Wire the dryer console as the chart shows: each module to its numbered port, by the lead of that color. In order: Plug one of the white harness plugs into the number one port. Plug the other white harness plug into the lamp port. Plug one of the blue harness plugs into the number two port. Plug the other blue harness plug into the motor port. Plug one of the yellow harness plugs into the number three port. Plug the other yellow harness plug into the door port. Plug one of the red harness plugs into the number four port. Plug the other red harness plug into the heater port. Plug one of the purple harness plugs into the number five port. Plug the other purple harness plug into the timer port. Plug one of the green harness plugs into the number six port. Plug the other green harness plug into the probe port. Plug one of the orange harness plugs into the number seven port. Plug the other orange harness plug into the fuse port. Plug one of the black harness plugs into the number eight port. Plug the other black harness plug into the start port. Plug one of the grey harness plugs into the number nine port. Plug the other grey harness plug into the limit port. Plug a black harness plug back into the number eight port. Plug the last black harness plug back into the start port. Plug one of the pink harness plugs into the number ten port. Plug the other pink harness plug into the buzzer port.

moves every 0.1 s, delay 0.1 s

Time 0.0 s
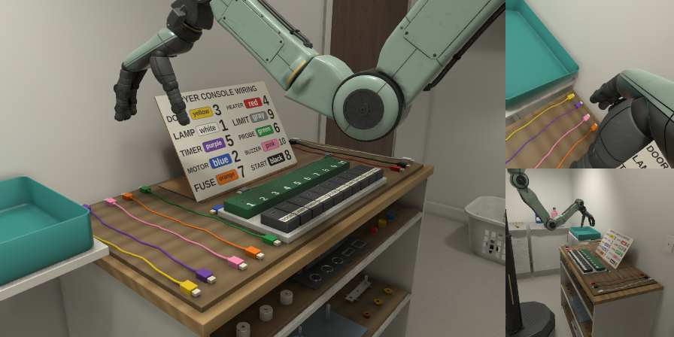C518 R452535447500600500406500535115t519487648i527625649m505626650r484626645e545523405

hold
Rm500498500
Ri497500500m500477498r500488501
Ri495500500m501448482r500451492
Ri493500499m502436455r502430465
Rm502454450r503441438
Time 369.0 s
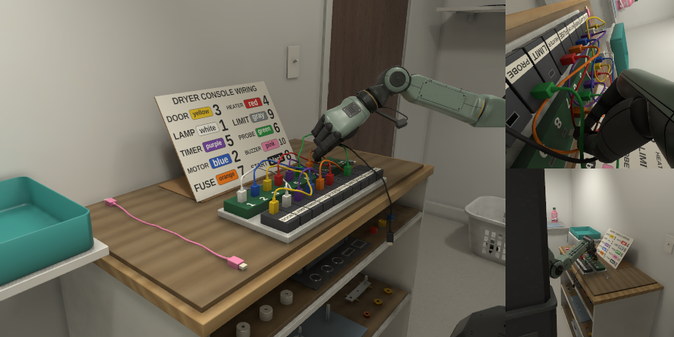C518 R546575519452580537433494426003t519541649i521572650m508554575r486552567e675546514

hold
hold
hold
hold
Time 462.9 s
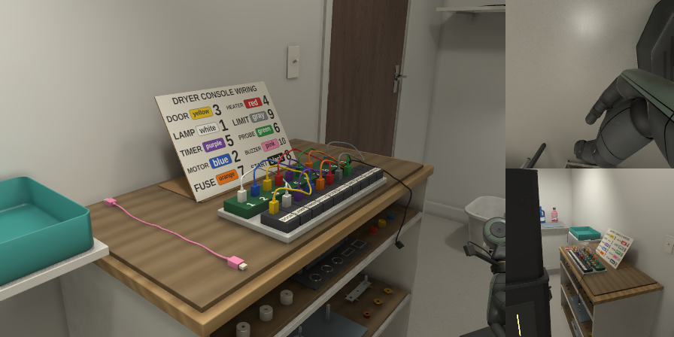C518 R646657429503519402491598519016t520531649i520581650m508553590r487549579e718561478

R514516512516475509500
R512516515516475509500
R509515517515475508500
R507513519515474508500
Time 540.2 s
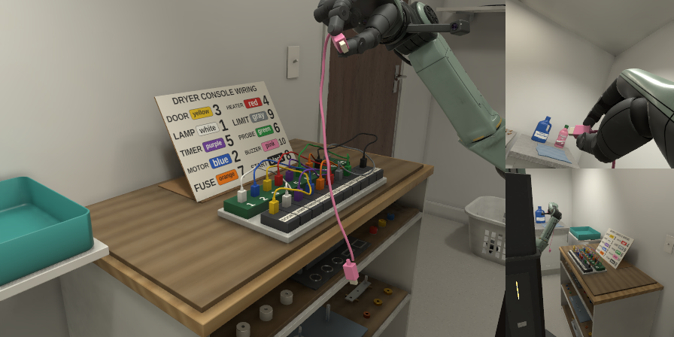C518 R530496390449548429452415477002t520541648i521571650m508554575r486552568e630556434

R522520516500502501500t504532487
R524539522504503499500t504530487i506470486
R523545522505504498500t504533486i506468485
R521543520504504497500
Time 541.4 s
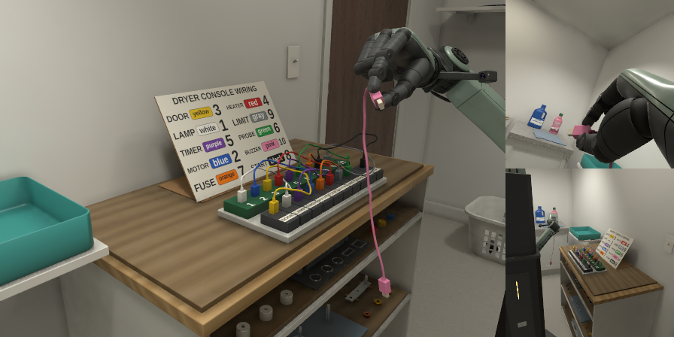C518 R547518404444552435449417477003t520540649i522571650m508555575r486553567e660562432

Rm500500501r500499500 B494500500
B483500498
B470500497
B459500495
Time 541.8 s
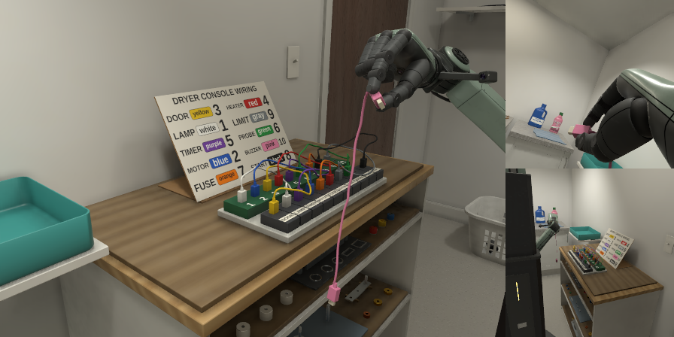C518 R548519406444553436449417477004t522540649i521572650m508555575r486552567e662562435

B452500494
B450500494
B452500495
Rt501515495 B458500495
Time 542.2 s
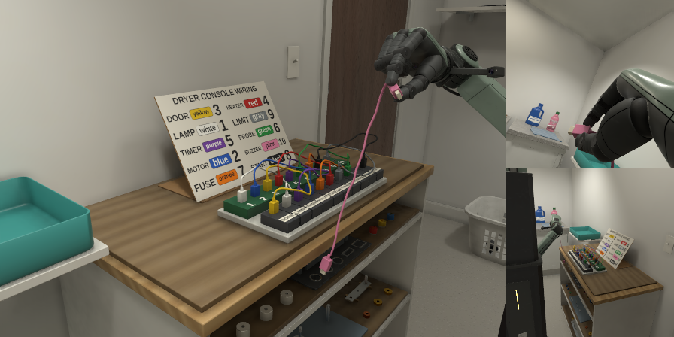C518 R561518424443552436449417478004t522541649i521572650m508555575r486552567e674562450

B468500496
B481500497
hold
hold
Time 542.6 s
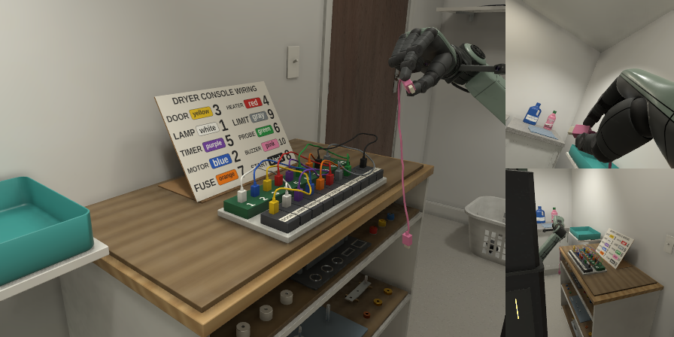C518 R570518437442552437449417479004t522540649i521572650m508555575r486552567e683562461

hold
hold
Rt500515495r500500501
hold
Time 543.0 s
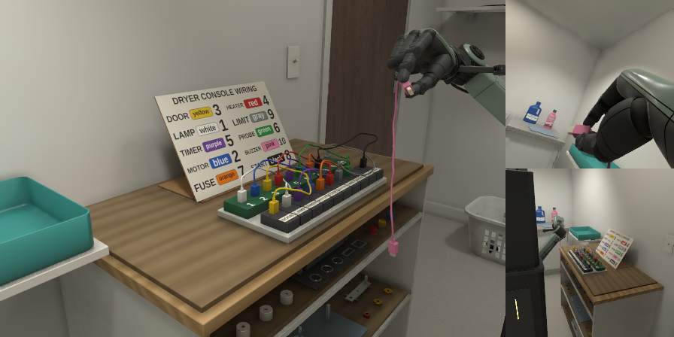C518 R569518436443552437448417478004t522540649i521572650m508555575r486552567e683562461

hold
hold
hold
hold
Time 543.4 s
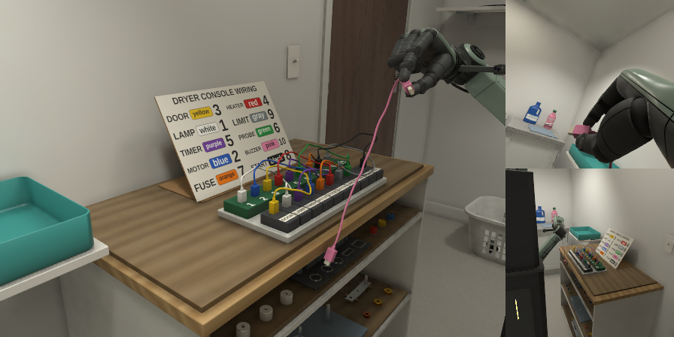C518 R569518436443552437448417478004t521540649i521572650m508555575r486552568e683562461

hold
R504501506499501498500
R508502514498503496500
R515503526496506493500
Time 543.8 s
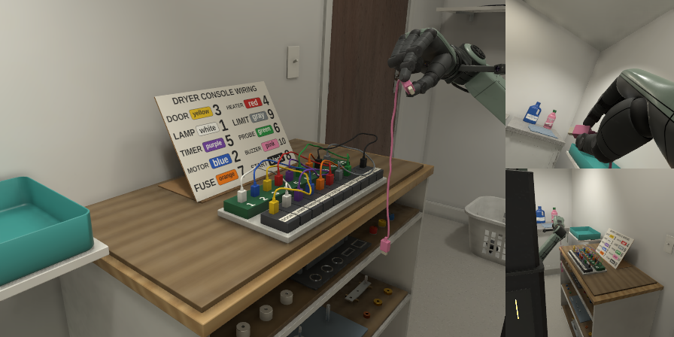C518 R570518438443553437447418479004t521540649i521572650m508555575r486552568e684562461

R522505537494509490500t500517495i503483494
R527507545492511488500
R529507549491513486500t501521492i504478491
R528507549490515486500t502525491i505475490
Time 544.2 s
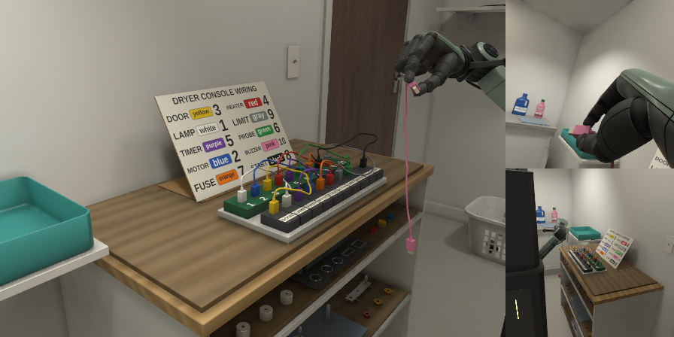C518 R579521453442555439435425494004t520540649i521572650m508555575r486552568e691562458

R528508548489516487500t502529489i505472488
R528509549489517488500t503531487i504469485
R526509550489517488500t506532486i502468484
R520509550493516490500
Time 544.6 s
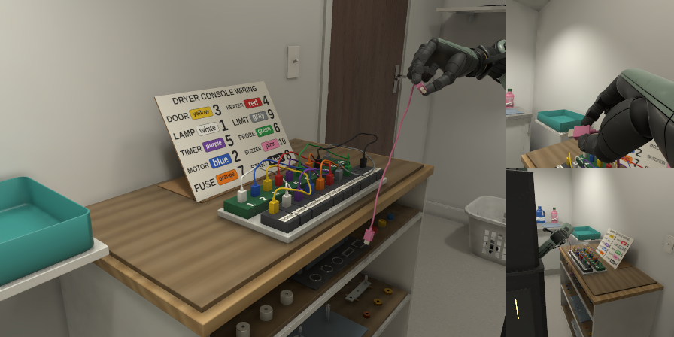C518 R591524475439556444424440523002t517541648i523571650m508555575r486552568e696561451

R508511548502512492500
R494514545511507494500
R481515543521503495500
R472516540527499496500
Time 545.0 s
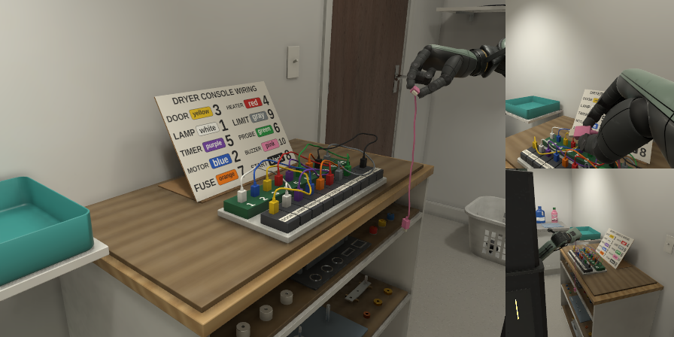C518 R595529496436563456423448537003t518541648i521571650m508555575r486552568e691562455

R467517539530497496500
R465518539531496495500
R465518538531495494500
R467519535531494495500t508533486i506469485
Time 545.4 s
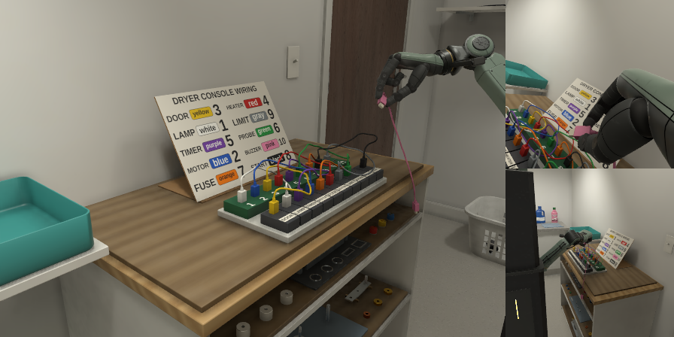C518 R582538515442580485418443510003t518541648i521571650m508555575r486552568e681561470

R471522529530492495500
R477523521529489495500
R483525513528486495500
R488527508528485496500
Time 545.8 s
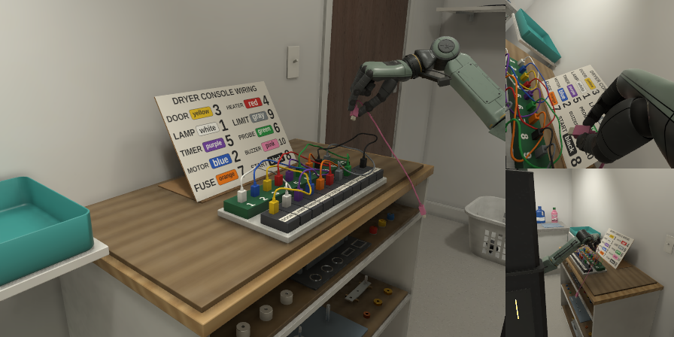C518 R569547530449585515415453475003t520541648i522571650m508555575r486552568e672558479

R490527505527484497500
R491528505524484497500
R491528505519485497500
R492527505513488496500
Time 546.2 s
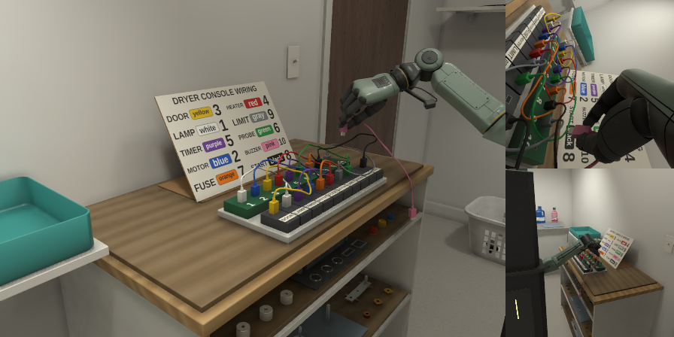C518 R565560534447577535424475440003t521541648i522571650m508555575r486552568e669558480

R493526504507493496500
R495523504502496496500
R497518503499498497500t503534486i506468485
R498512502498500498500t502532487i505470486
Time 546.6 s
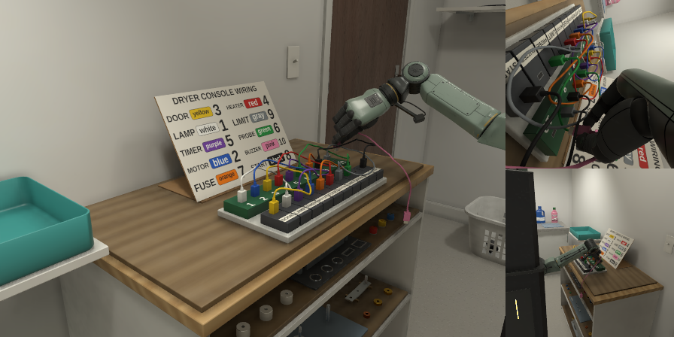C518 R561571536447576538431488428003t521541648i522571650m508555575r486552568e667557481

R499508500t502525491i504477491m500500499r500501499
R500504500499500499500t501518495i502484495r500501498
Rt501516495i501485495r500500499
R500500500500500499500i502484495
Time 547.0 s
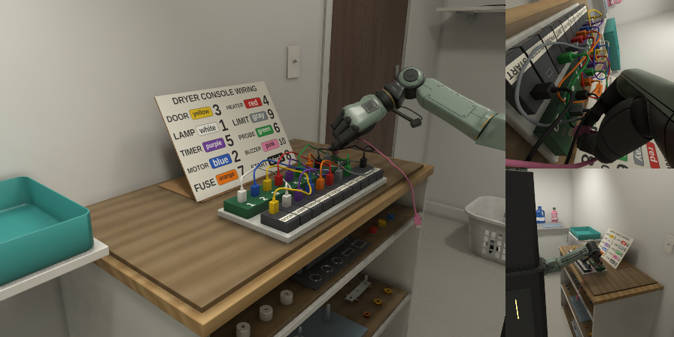C518 R561575536448577536431488428003t520540649i522571650m508555575r486552567e667557482

Rt502517495m500500501
hold
hold
hold
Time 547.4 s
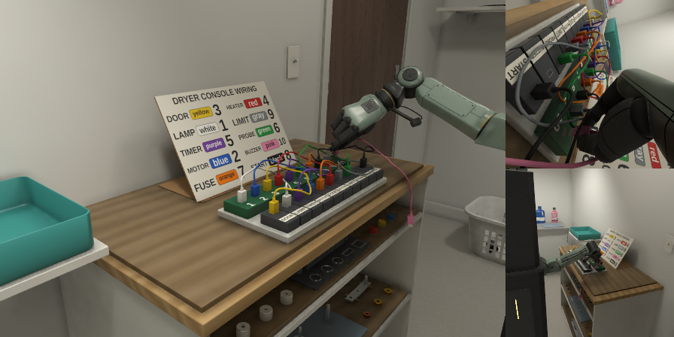C518 R561575536449578536431488428004t519540649i521572650m508555575r486552566e666557482

hold
hold
hold
hold
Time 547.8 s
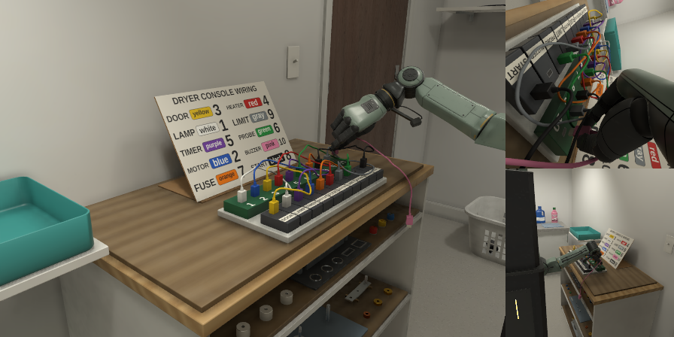C518 R561575536449578536431488428004t519540649i521572650m508555575r486552566e666557482

hold
hold
hold
hold
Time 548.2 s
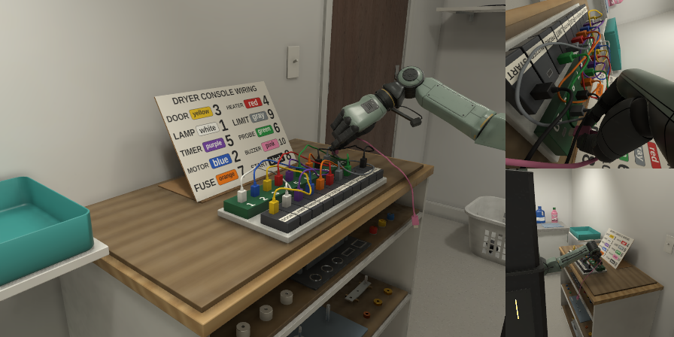C518 R561575536449578536431488428004t519541649i521572650m508555575r486552566e666557482

hold
hold
hold
hold
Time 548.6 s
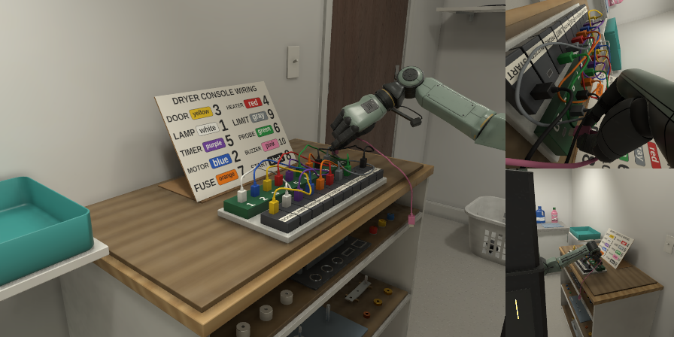C518 R561575536449578536431488428004t519541649i521572651m508555575r486552566e666557482

hold
hold
hold
hold
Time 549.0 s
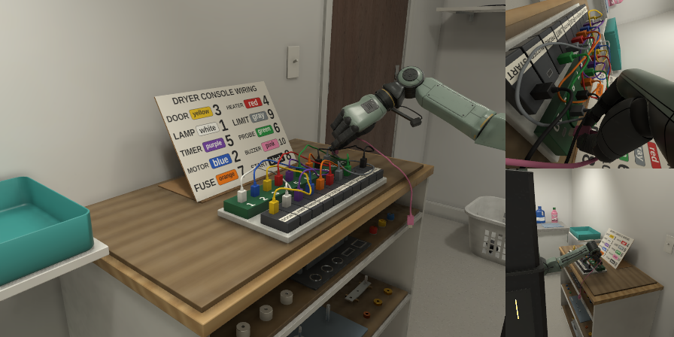C518 R561575536449578536431488428004t519541649i521572651m508555575r486552566e666557482

hold
hold
hold
hold
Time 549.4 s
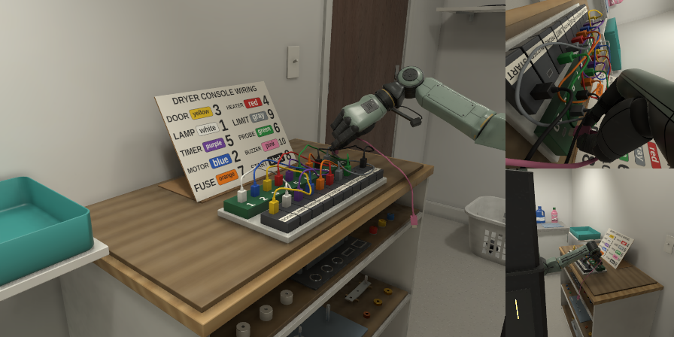C518 R561575536449578536431488428004t519541649i521572651m508555575r486552566e666557482

hold
hold
hold
hold
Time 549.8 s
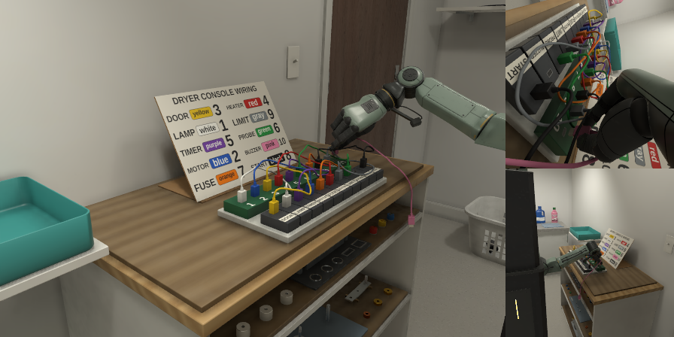C518 R561575536449578536431488428004t519541649i521572651m508555575r486552566e666557482

R500502498503498501500
R500504497506497501500
R501505498505498500500
R500505499
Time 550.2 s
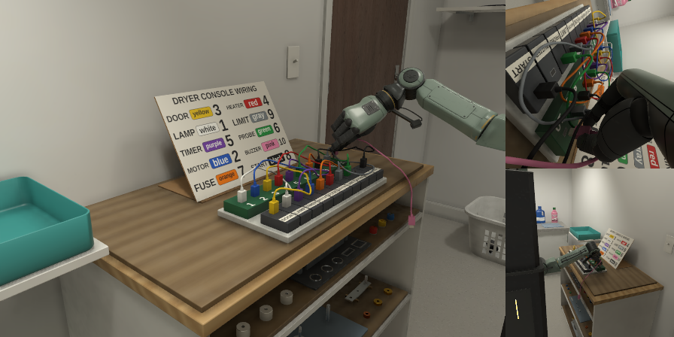C518 R561576536447576538433491426004t519541649i521572651m508555575r486552566e667557481

R500505500
R500505500500501500500
R500505500499502501500
R500505500498502502500
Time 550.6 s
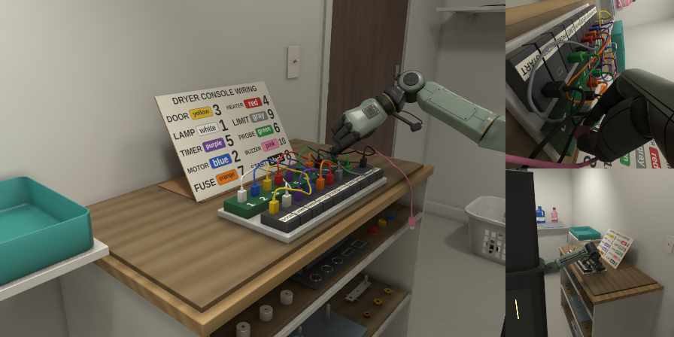C518 R561578536447575540433492426004t519541649i521572651m508555575r486552566e668558480

R500504500t502520493i503480492r500500501
Rt503524492i504476491
Rt504527490i505473489
Rt504530488i505471487
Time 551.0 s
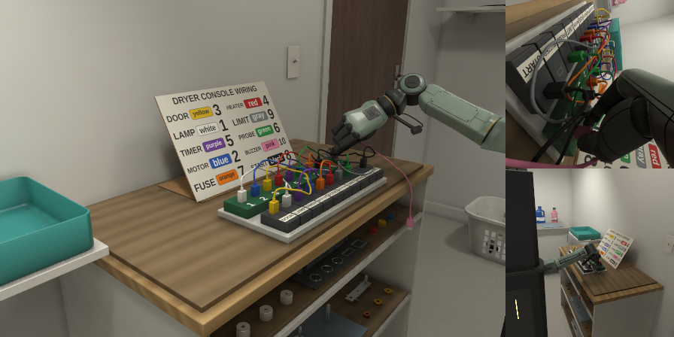C518 R561579536446575539432489428003t518541649i521571650m508555575r486552567e669558480

Rt505533486i506468485
Rt505534486i505466484
hold
hold
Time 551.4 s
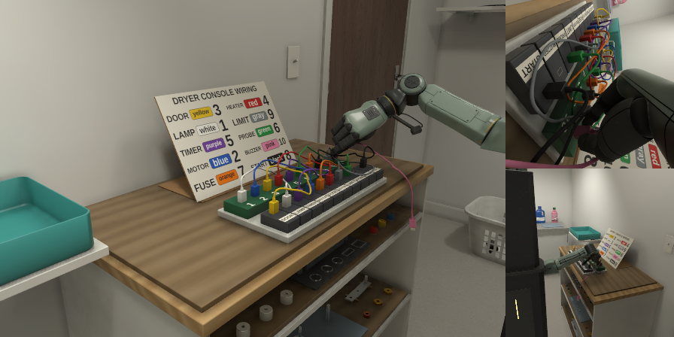C518 R561579536446575539432489428002t518542648i523571650m508555575r486552567e669558480

hold
hold
hold
hold
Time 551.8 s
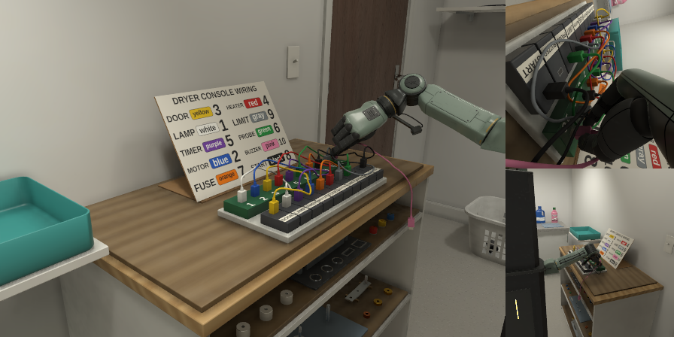C518 R561579536446575539432489428002t517542648i522571650m508555575r486552567e669558480

hold
hold
hold
hold
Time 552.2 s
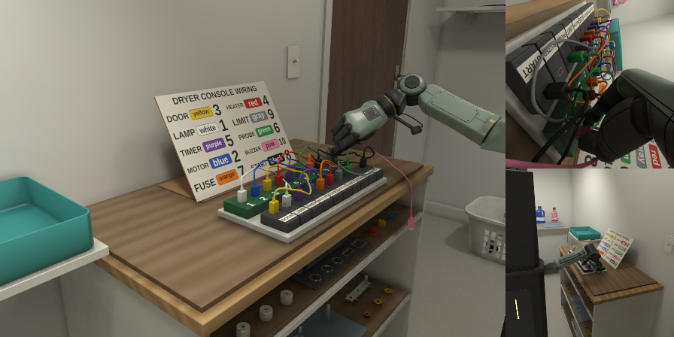C518 R561579536446575539432489428002t517542648i522571650m508555575r486552567e669558480

hold
hold
hold
hold
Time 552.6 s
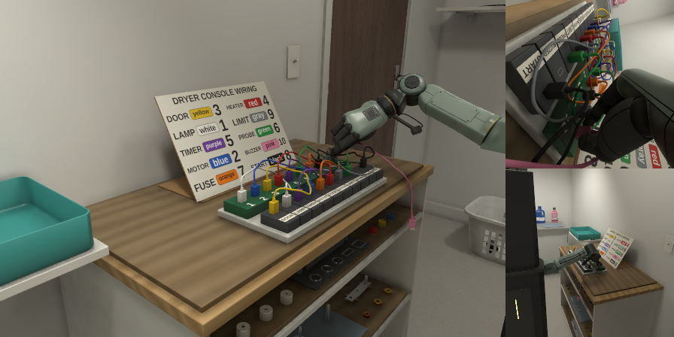C518 R561579536446575539432489428002t517542648i522571650m508555575r486552567e669558480

hold
hold
hold
hold
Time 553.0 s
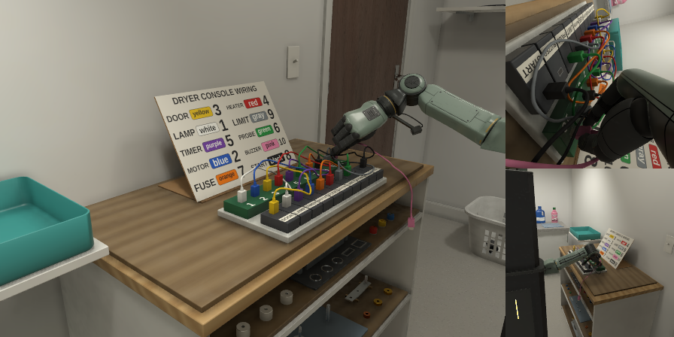C518 R561579536446575539432489428002t517542648i522571650m508555575r486552567e669558480

hold
hold
hold
R501504500500499503500
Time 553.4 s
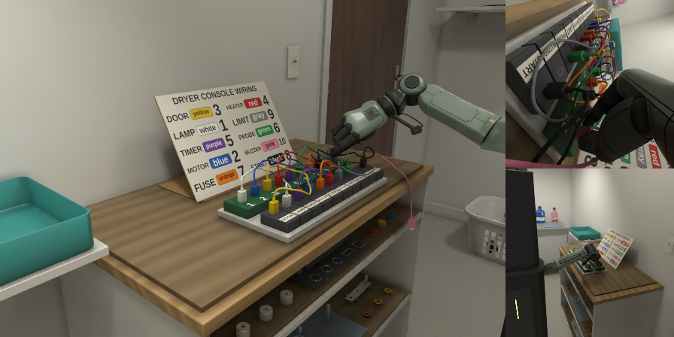C518 R561579536446575539432489428002t517542648i522571650m508555575r486552567e669558480

R503506500501498507500
R503508501500499507500
R502510501499499504500
R501512501498499503500
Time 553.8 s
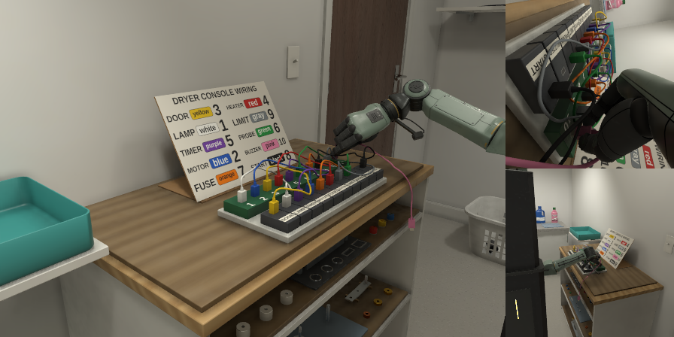C518 R561579536440570539434484426002t517542648i522572650m508555575r486552567e671559478

R500514502497500502500
R499516502497500501500
R499517502497500501500
hold
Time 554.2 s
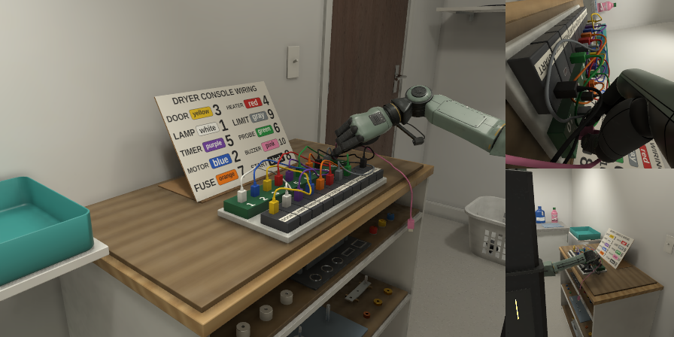C518 R562581535436568536435479427001t513543647i521572650m508555575r486552567e672559478

hold
hold
hold
hold
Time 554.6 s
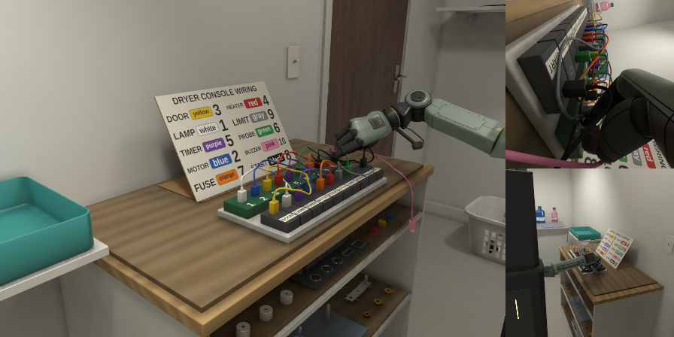C518 R562583536435568535435477427001t512544647i522572651m508555575r486552567e673559478

hold
hold
hold
hold
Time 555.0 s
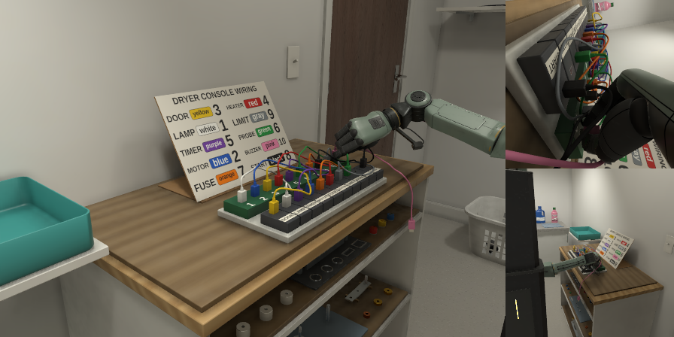C518 R562583536436568535435477427001t512544647i522572651m508555575r486552567e673559478

hold
hold
hold
hold
